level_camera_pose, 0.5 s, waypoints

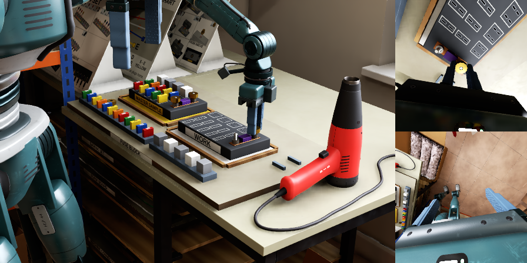R -76 242 844, 0 100 0, -26 0 -96, 110. L 147 632 1493, -1 100 1, 48 0 87, 25. Base. Camera 1491, 0 40 92, 100 -1 0
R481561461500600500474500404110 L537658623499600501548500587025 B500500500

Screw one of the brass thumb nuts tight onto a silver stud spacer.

L537658624499600501548500588040
